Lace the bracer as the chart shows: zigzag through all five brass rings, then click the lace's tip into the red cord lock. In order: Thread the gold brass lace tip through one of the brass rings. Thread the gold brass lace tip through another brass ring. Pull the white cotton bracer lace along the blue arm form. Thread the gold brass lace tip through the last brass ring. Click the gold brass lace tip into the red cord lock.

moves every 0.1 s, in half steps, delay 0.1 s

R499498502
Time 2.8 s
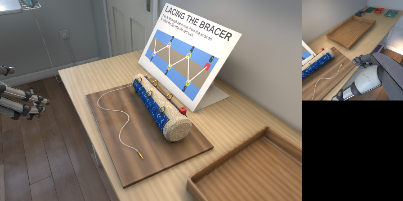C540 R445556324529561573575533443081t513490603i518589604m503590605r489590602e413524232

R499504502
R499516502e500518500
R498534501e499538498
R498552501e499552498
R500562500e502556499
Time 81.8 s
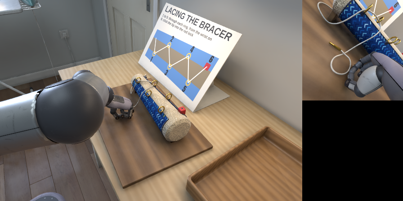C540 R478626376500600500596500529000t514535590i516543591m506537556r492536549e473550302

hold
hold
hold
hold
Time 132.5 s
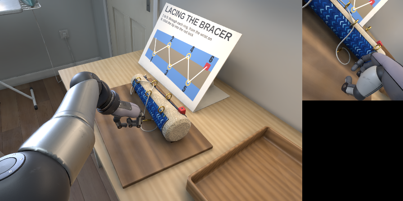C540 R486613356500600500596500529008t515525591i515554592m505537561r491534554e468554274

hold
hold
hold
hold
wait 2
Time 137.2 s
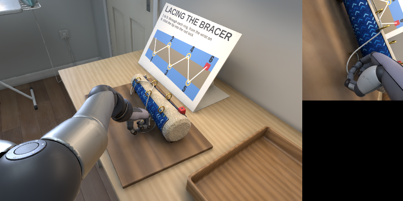C540 R493625359511599488576500565000t514534591i516544592m505537556r491534550e470555278

R486458481505526505500m500500501
R487454483507528504500r500500501
R488454487507526504500
R491454488507522504500m500500501
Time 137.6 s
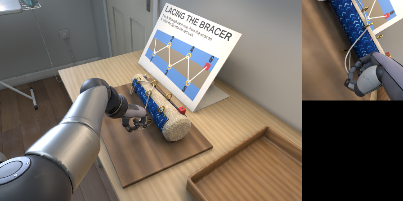C540 R490618355506599491585500553000t515535591i516544592m505537556r491535549e468556273

R494454493507518504500
R495452497507516502500
R496454501505514503500
R496454501505512503500
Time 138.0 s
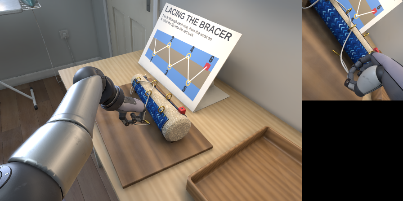C540 R489609354503600495591499542000t515535591i516544592m505537557r491535550e467555271

R498454501505512503500
R498454501505512503500
R498456501505512503500
R497460503504510501500
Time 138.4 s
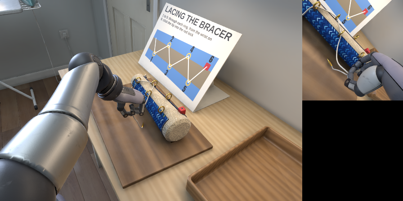C540 R489601354501600498594500534000t515535591i516544592m505537557r491535550e466552270

R497472503502508501500
hold
hold
hold
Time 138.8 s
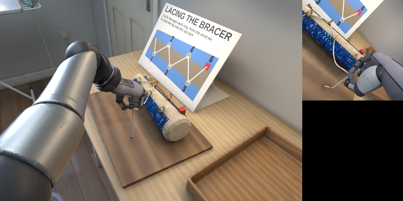C540 R489596354500600500596500529000t515535591i516544592m505537557r491535550e466550271

hold
hold
hold
hold
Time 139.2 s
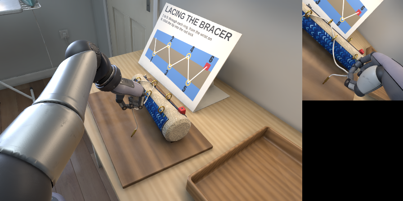C540 R489596354500600500596500529000t515535591i516544592m505537557r491535550e466550271

hold
hold
hold
hold
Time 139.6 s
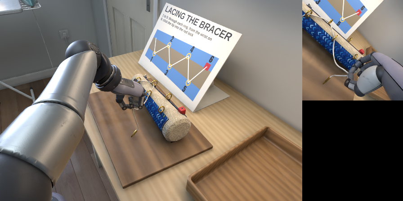C540 R489596354500600500596500529000t515535591i516544592m505537557r491535550e466550271

hold
hold
hold
hold
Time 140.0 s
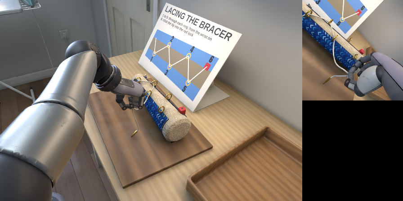C540 R489596354500600500596500529000t515535591i516544592m505537557r491535550e466550271

hold
hold
hold
hold
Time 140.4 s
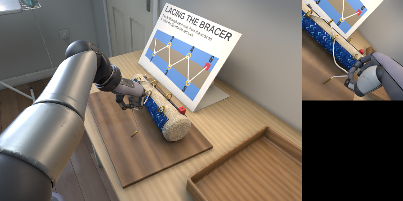C540 R489596354500600500596500529000t515535591i516544592m505537557r491535550e466550271

hold
hold
hold
hold
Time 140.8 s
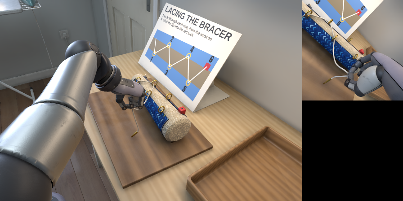C540 R489596354500600500596500529000t515535591i516544592m505537557r491535550e466550271

hold
R488502516
R477506529
R467510544
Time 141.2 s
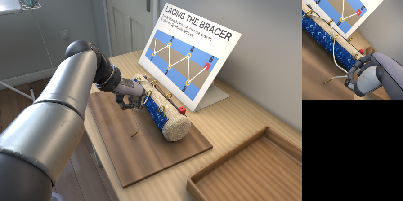C540 R488596355500600500596500529000t515535591i516544592m505537557r491535550e466550272

R464514549
R464520551
R468526550
R473530551
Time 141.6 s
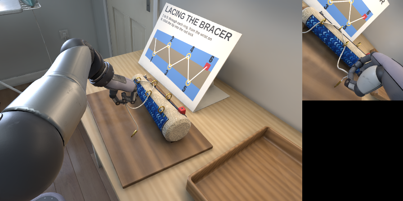C540 R482599363500600500596500529000t515535591i516544592m505537557r491535550e468544281

R476534548
R479538545e511502555
R483542538
R489544534
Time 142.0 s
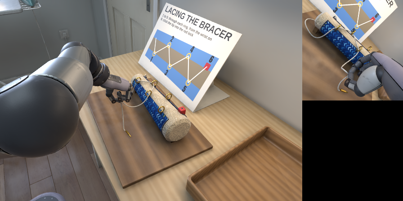C540 R478605371500600500596500529000t515535591i516544592m505537557r491535550e469542292

R491546529
R492546525
R496544522
R498540515
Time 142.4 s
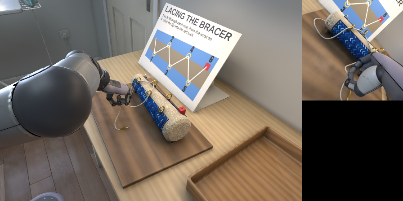C540 R476613377500600500596500529000t515535591i516544592m505537557r491535550e471544300

R501538510
R504534505
R503532503
R503530503
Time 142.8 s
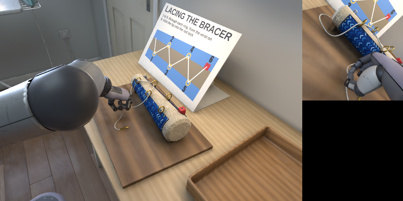C540 R477621379500600500596500529000t515535591i516544592m505537557r491535550e472546304

R502528501
R502518501
hold
hold
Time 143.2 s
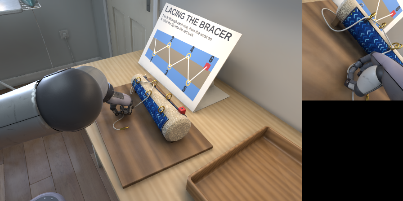C540 R478626379500600500596500529000t515535591i516544592m505537557r491535550e472548306

hold
Rt500502498i500497498m500500501r500500501
Rt500498499i499502499m500500503r500499503
Rt500492499i499508499m500500504r500499504
Rt500491500i499509500m500500502r500499504
Rm500500502
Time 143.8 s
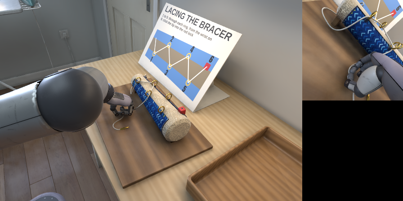C540 R478626379500600500596500529000t515532590i516547591m506537560r491534553e472549306

hold
Rm500500502
hold
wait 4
R498492501
